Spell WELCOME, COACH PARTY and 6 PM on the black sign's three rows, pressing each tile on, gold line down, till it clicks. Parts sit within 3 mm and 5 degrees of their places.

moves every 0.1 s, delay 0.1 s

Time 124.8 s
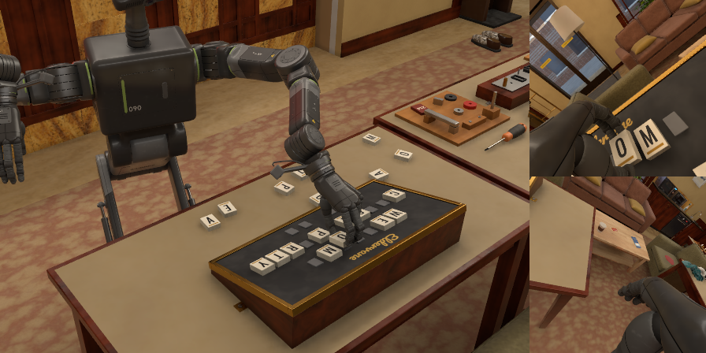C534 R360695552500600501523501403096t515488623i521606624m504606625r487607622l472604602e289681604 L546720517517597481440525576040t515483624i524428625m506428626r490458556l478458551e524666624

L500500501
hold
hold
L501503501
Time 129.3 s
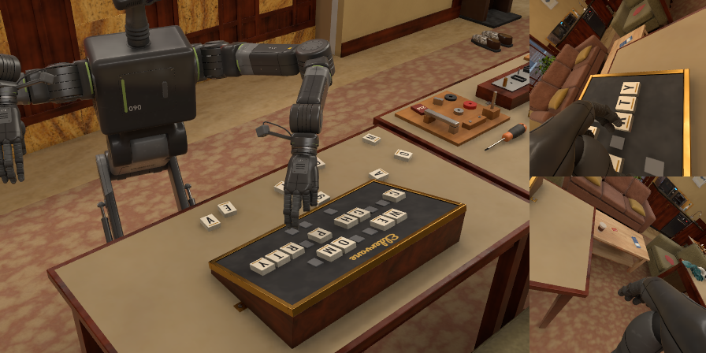C534 R360695552500600501523501403096t515488623i521606624m504606625r487607622l472604602e289680604 L519719538505600493526505597067t515495624i524412626m507412626r490460566l478461559e536668640

L470505518503540499500
L470505517503540499500
L469506516503540499500e491511484
L469506517503540499500e488508480
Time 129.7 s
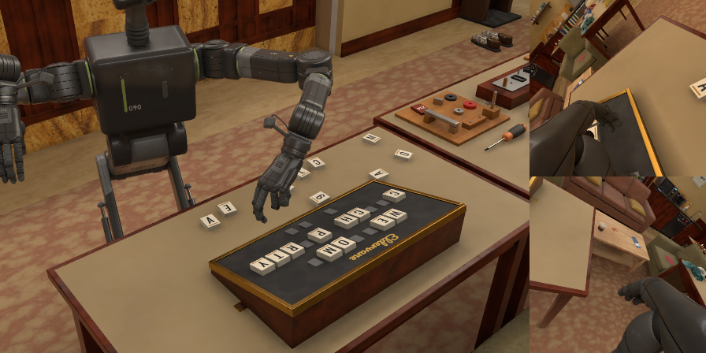C534 R360695552500600501523501403096t515488623i521606624m504606625r487607622l472604602e289680604 L506721544504600495573501568067t515495624i524412626m507412626r490460566l478461559e536675638

L469506517503540499500e486508479
L470507517502539500500e485509479
L471507516502539500500e482507477
L470508517502540500500e479506475
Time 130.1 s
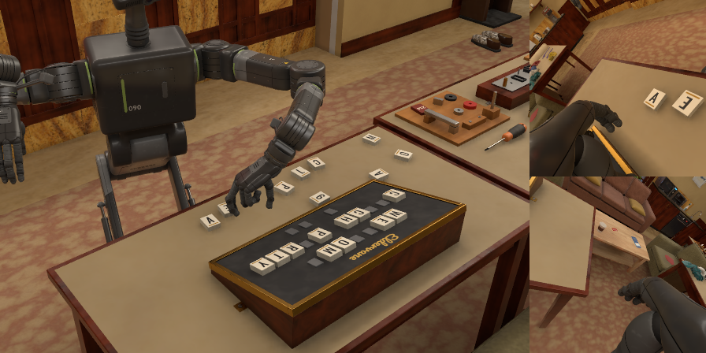C534 R360695552500600501523501403096t515488623i521606624m504606625r487607622l472604602e289680604 L494724551502600496598499519067t515495624i524412626m507412626r490460566l478461559e531678630

L470509517502540499500e477506475
L470509517502540500500e475506475
L471510516502539500500e474506476
L471511516502540500500e472506477
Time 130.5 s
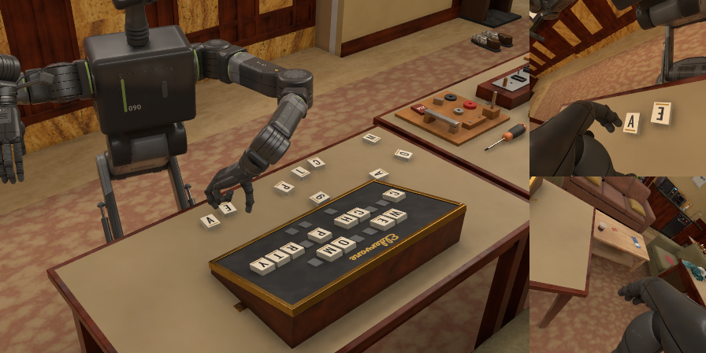C534 R360695552500600501523501403096t515488623i521606624m504606625r487607622l472604602e289680604 L481728557501600498593498462067t515495624i524412626m507412626r490460566l478461559e523680620

L474513515501538500500e474506480
L476513514501535501500e475506482
L481514512501526501500e481507487
L487514508501514500500e489507494
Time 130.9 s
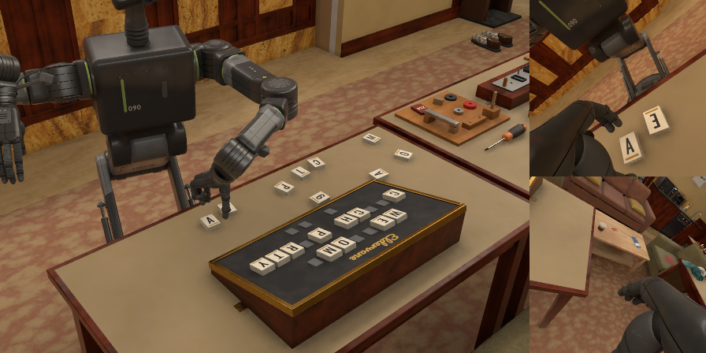C534 R360695552500600501523501403096t515488623i521606624m504606625r487607622l472604602e289680604 L470733563500600500562500421067t515495624i524412626m507412626r490460566l478461559e512683612

L494511505500505500500
hold
hold
hold
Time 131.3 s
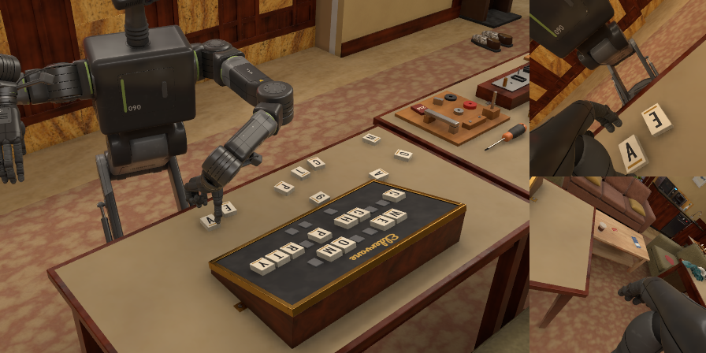C534 R360695552500600501523501403096t515488623i521606624m504606625r487607622l472604602e289680604 L468737564500600500555500416067t515495624i524412626m507412626r490460566l478461559e510685610

L500508500500499500500t500498500i500501500m500503500
L500516500t500496500i500503500m500505500
L500518501500499499500t500495500m500505500
L501513501t500496500i500503500m500505500
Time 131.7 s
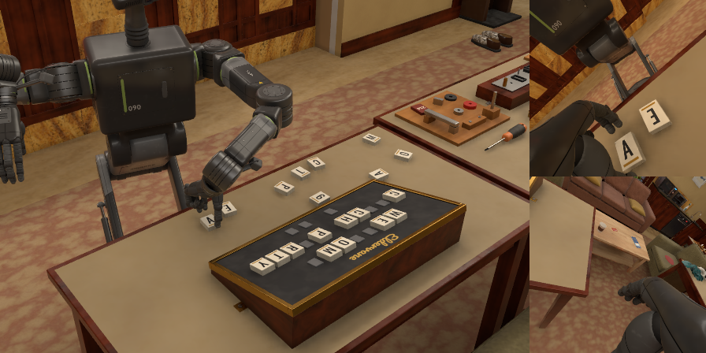C534 R360695552500600501523501403096t515488623i521606624m504606625r487607622l472604602e289680604 L468741564500600500556500417062t515492624i524414626m507416626r490460566l478461559e509687610

L500507501500500500500t500496500i500503500m500505500
L500503501t500496500i500503500m500506500
L500501502t500496500i500504500m500506500
Lt500496500i500504500m500506500
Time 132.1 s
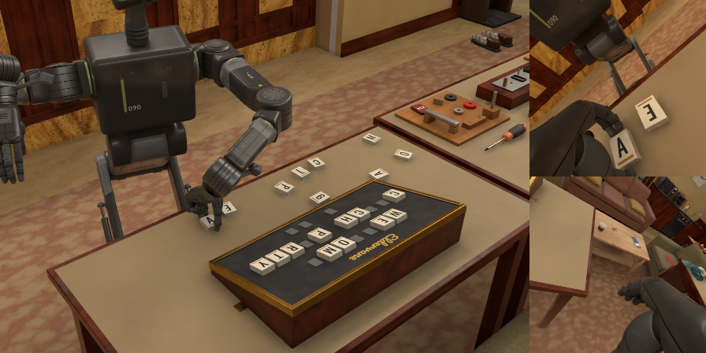C534 R360695552500600501523501403096t515488623i521606624m504606625r487607622l472604602e289680604 L467745564500600500556500417052t515487624i524418626m507423626r490460566l478461559e509689610

L501500501t500496500i500505500m500506500
Lt500496500i500506500m500503500
Lt500501500i500506500m500500499
Li500506500
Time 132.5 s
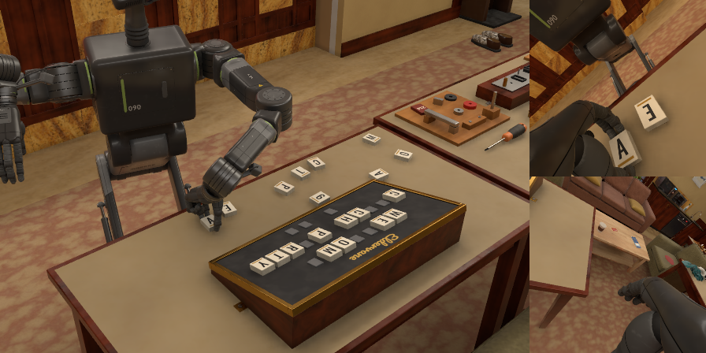C534 R360695552500600501523501403096t515488623i521606624m504606625r487607622l472604602e289680604 L468745564500600500556500417045t515485625i524424626m507427626r490460566l478461559e509689610

Li500507500
Lt500498500i500502500
Lt501488499i499504499m500504499r500500499l501500499
L501494501t502479497i499508498m499508498r500500497l501500497
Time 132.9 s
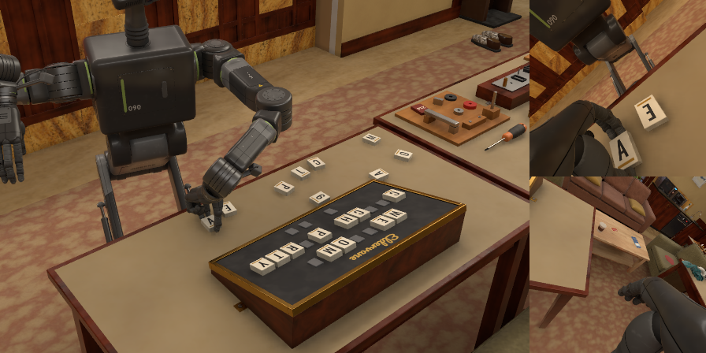C534 R360695552500600501523501403096t515488623i521606624m504606625r487607622l472604602e289680604 L468745564500600500556500417044t515487625i524428626m507427625r490460566l478461559e509689610

L501485501500498500500t502475495i499512497m499511497
L504478499499490500500r500500497l501500497e508487504
L511478495498477499500t502476495i498514497m500512497r500500497e518486511
L518480490497466499500l500500498e525489517
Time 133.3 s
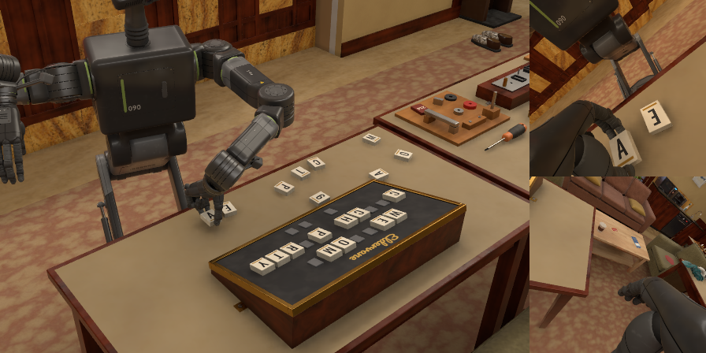C534 R360695552500600501523501403096t515488623i521606624m504606625r487607622l472604602e289680604 L468739563501600499563499423041t515484624i524428626m506428625r490460562l479460556e510687611

L522484488497462499500r500500497l500500498e527493520
L523486487497462499500e526493522
L522488487497463500500t501475494r500499497l500499498e524493522
L522487486496463500500
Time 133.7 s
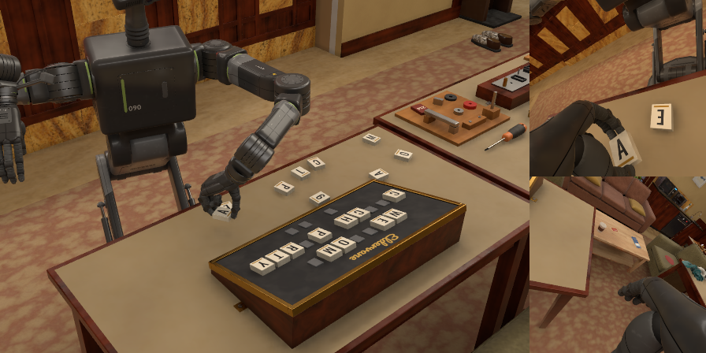C534 R360695552500600501523501403096t515488623i521606624m504606625r487607622l472604602e289680604 L477733558504600497594496465040t515484625i523429626m506428625r490460559l479460553e521683619

L524488486495462500500
L524490487495462500500r500499499l500499499
L524490487495462501500e520491525
L524490486495462501500e517488524
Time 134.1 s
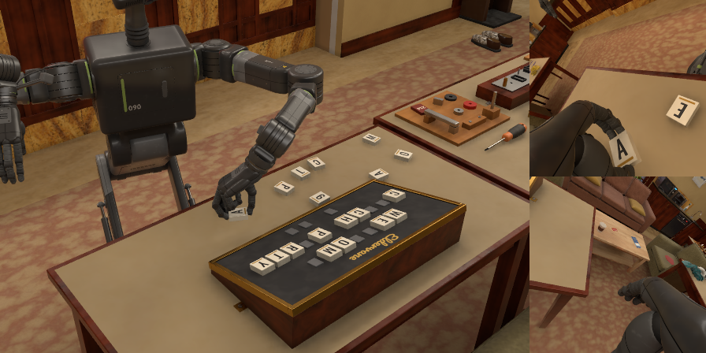C534 R360695552500600501523501403096t515488623i521606624m504606625r487607622l472604602e289680604 L487729552506600493598495519040t515484624i523428626m506428625r490459557l478459552e530680628

L524491486495462501500r499499499e514487522
L524491486494463502500e511487519
L523492486494463502500
L524492486494462502500
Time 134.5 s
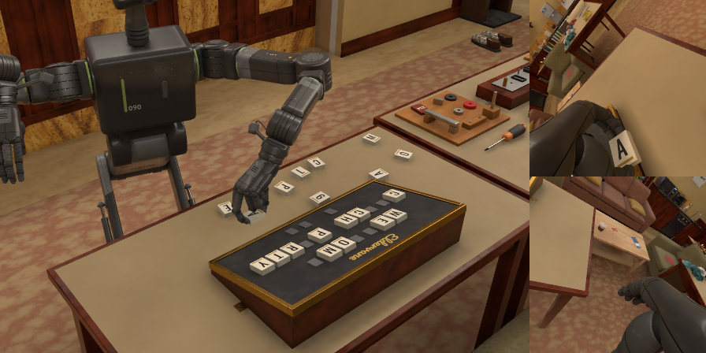C534 R360695552500600501523501403096t515488623i521606624m504606625r487607622l472604602e289680604 L497726545509599490575500566040t515484624i523428626m506428625r490458556l478459551e536675637

L524493486494462502500
L524493486493463503500
L523493486493463503500e497484501
L524494485493462503500e494487495
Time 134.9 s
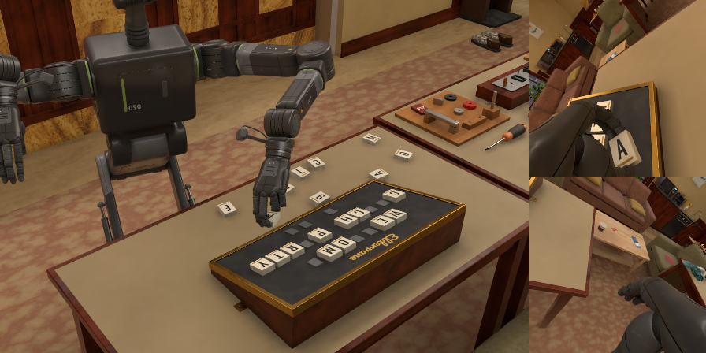C534 R360695552500600501523501403096t515488623i521606624m504606625r487607622l472604602e289680604 L507723539512598487531509595040t515484624i523428626m506428625r490458556l478459551e537669641

L524494484492462504500e492493489
L524496485492463504500e491498486
L524497485492462504500e489501483
L524500486492464504500e487503480
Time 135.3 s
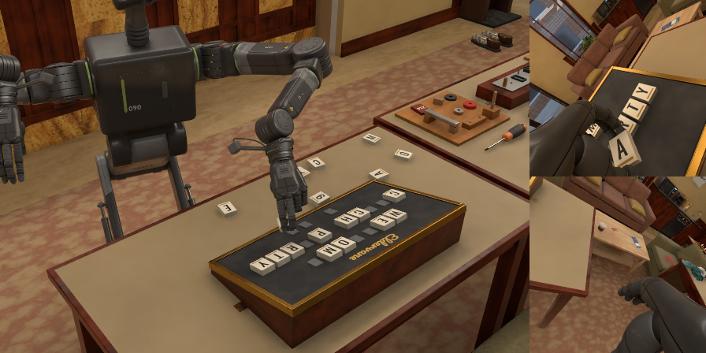C534 R360695552500600501523501403096t515488623i521606624m504606625r487607622l472604602e289680604 L517722532514598483479519596040t515484624i523428626m506428625r490458556l478459551e534666637

L522502486492466504500
L518505489494474503500
L513508492497485502500
L508508495
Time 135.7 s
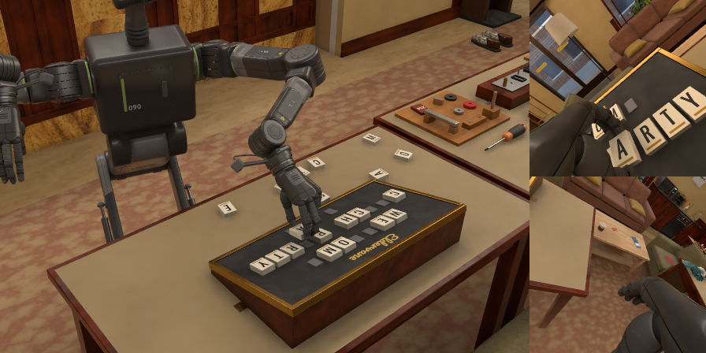C534 R360695552500600501523501403096t515488623i521606624m504606625r487607622l472604602e289680604 L525723527517597481441525577040t515484624i523428626m506428625r490458556l478459551e529668630

hold
hold
hold
hold
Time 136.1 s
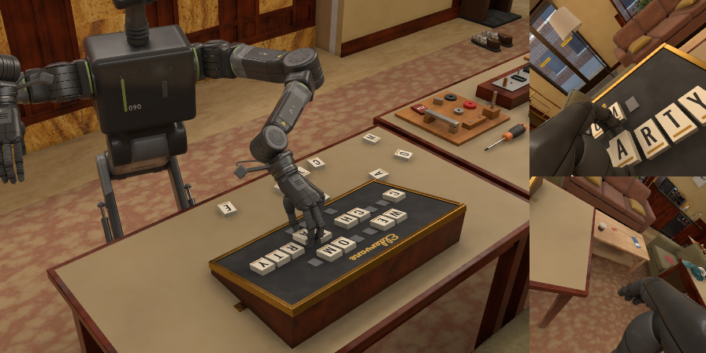C534 R360695552500600501523501403096t515488623i521606624m504606625r487607622l472604602e289680604 L526725525517597481439525575040t515484624i523428626m506428625r490458556l478459551e528670628

L501503501500499499500
L502507500500498498500
L502509500500498499500
L502507500
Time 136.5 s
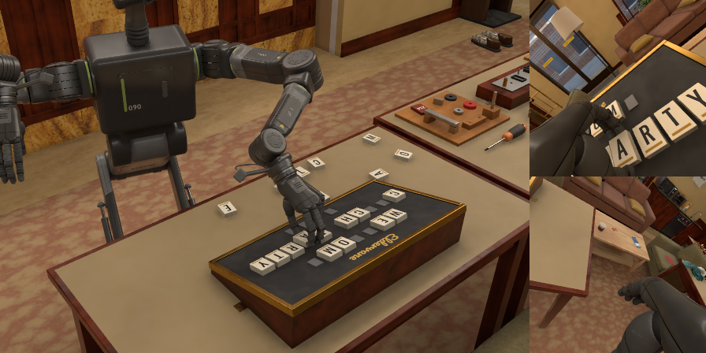C534 R360695552500600501523501403096t515488623i521606624m504606625r487607622l472604602e289680604 L526727525519596482439526574040t515484624i523428626m506428625r490458556l478459551e528670627

L502505500
L501505500
Lt503476495m499512496r500499499
hold
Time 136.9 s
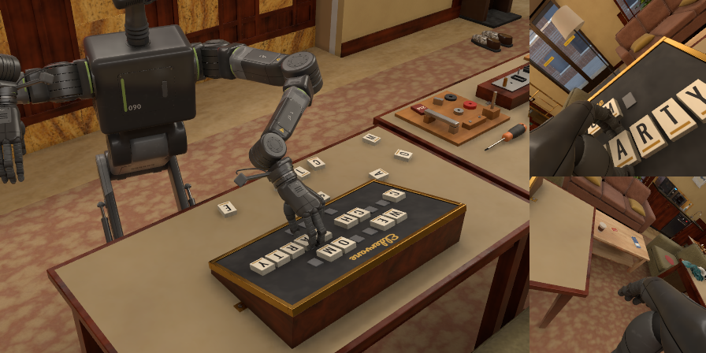C534 R360695552500600501523501403096t515488623i521606624m504606625r487607622l472604602e289680604 L527729525519596481438527574040t514484624i523429626m506428625r490458556l478459551e527672626

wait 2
L501501502t501487498i500507498m500506498
L501499502t500499500i501500500m501500500
L500499502t500501500i500499500m500499500
Lt500501500i499498500m500499500
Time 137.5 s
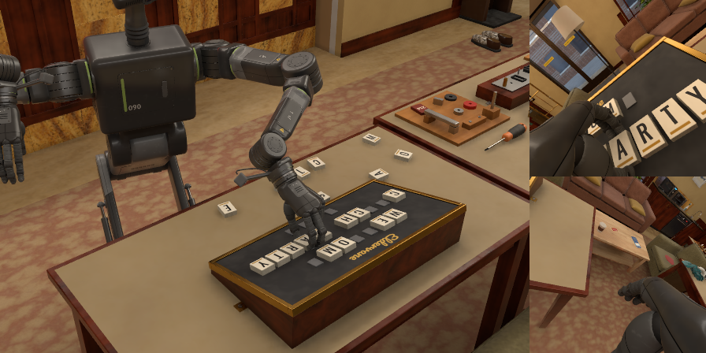C534 R360695552500600501523501403096t515488623i521606624m504606625r487607622l472604602e289680604 L527729525519596481438526574043t514485624i524428626m506427625r490457556l478459551e527672626

Lt500502500i499498500m499498500
L500497502t500502500i500498500m500498500
L499490503t500507500i500490500m500490500r500501504l500501502
L498485505t501510500i500487500m500487500r500501503l501502505
L493487511502500503500t501506500m500490500r500502506l500501504e503490506
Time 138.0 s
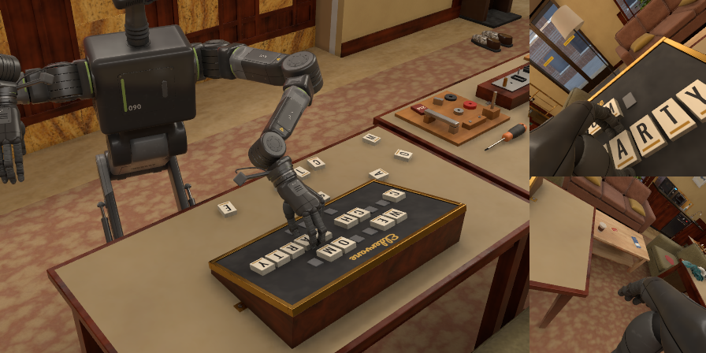C534 R360695552500600501523501403096t515488623i521606624m504606625r487607622l472604602e289680604 L526728525519597482438526574051t514489624i523422626m506422625r490458557l478459552e527671627

L488495518505501506500r500501504e505491508
L486502520507501508500t500499500l500500502e505494508
L488506518506501507500r500500502
L493510511504501505500r500500502l501500502
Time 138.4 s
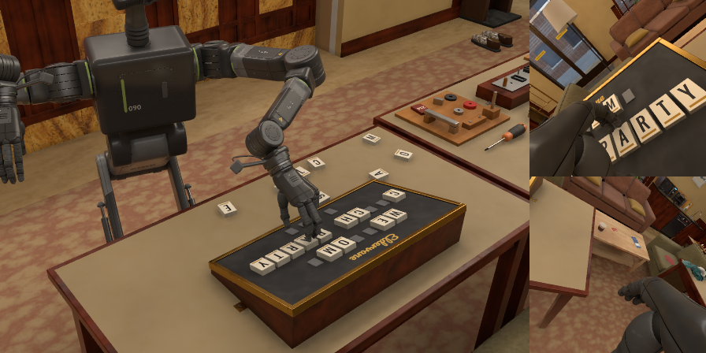C534 R360695552500600501523501403096t515488623i521606624m504606625r487607622l472604602e289680604 L522725531512598487437518576067t515495624i523412626m506412625r490459562l478460556e529668630

L499514503r500500502
L503517498i501500500m501500500r500500502l500500502
L504524497
L504525498i501499500r500500501
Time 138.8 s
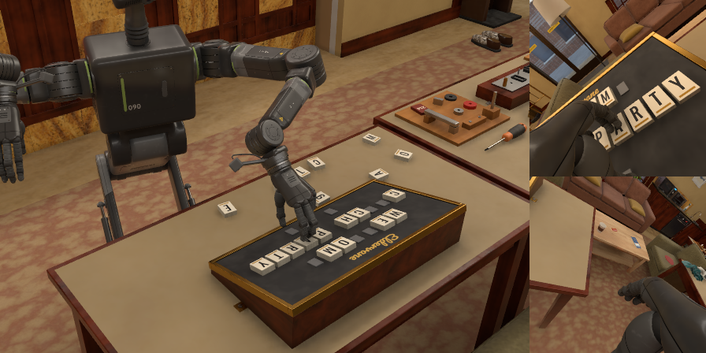C534 R360695553500600500523500403096t515488623i521606624m504606625r487607622l472604602e289680604 L520727533509599488437515577065t515494624i523414626m505414625r490459565l478460558e530669630

Lm501497501l501501501
Li502498500
L503523499i502497500
Li502496501m501495502
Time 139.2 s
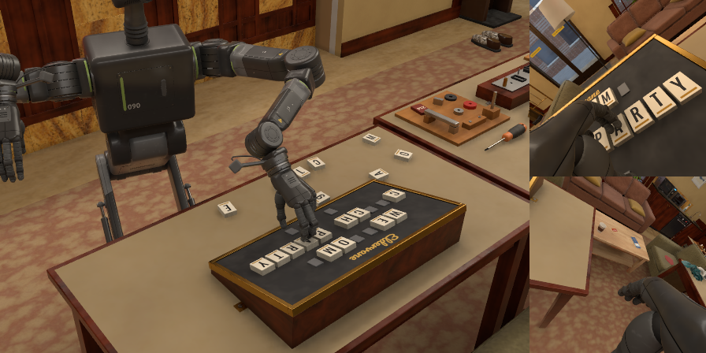C534 R360695553500600500523500403096t515488623i521606624m504606625r487607622l472604602e289680603 L520728533510598485437518576064t515494624i523415625m506415624r490460566l479461560e530671630

L501515501i502495501
L499502504m502493502
L494492508i502495501m501494502e500487504
L487484515505502503500i502497501
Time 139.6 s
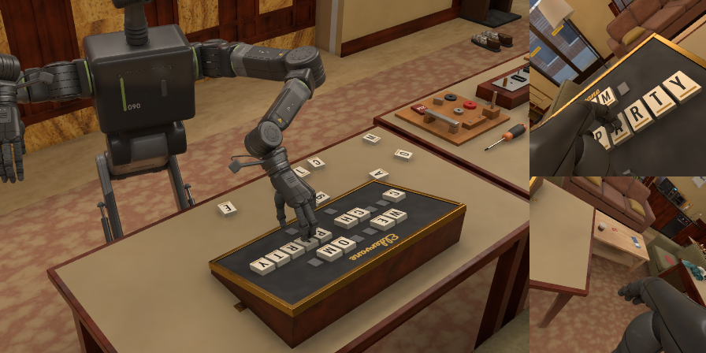C534 R360695553500600501523501403096t515488623i521606624m504606625r487607622l472604602e289680603 L520728534510599487437516576066t515494624i524412625m507413625r490460566l479461560e530670631

L477482526503503502500i500501500m500499501
L468488536503504502500i499503500m500503500
L463497542503505502500m499504499
L463503542503505502500e506493512
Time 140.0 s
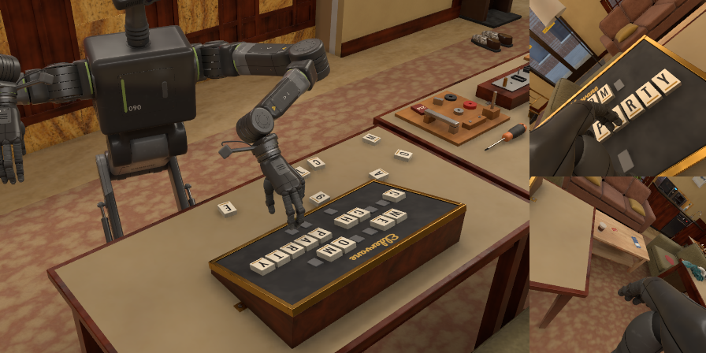C534 R360695552500600501523501403096t515488623i521606624m504606625r487607622l472604602e289680604 L511723542507599491440511579069t515494624i525411626m507410626r490460566l479461560e532665635

L463507541503504502500
L462509541504504502500
L463512541504505502500
L464514540503505502500e499499499
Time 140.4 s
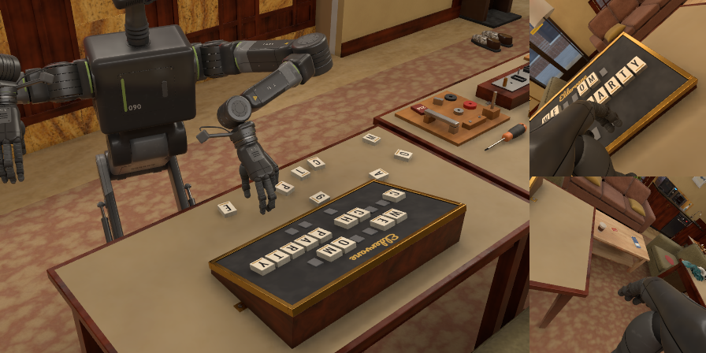C534 R360695552500600501523501403096t515488623i521606624m504606625r487607622l472604602e289680604 L496725559504600495445506583067t515494624i524412626m506413625r490460566l479461560e534663639

L465517538503505503500
L469520533503504502500
L478521525502503502500
L488518514
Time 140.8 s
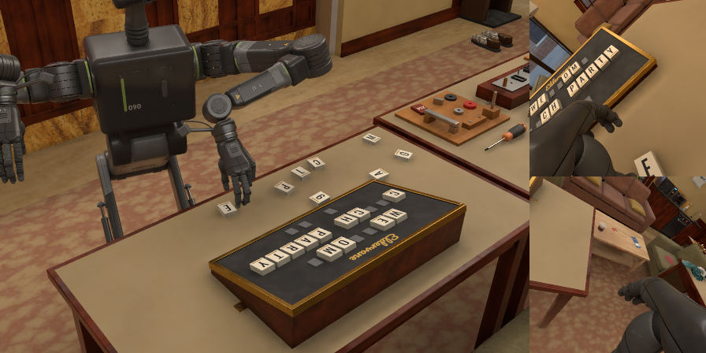C534 R360695552500600501523501403096t515488623i521606624m504606625r487607622l472604602e289680604 L481732575501600499450502587067t515494624i524412626m506413625r490460566l479461560e534664638

L495512507
hold
hold
hold
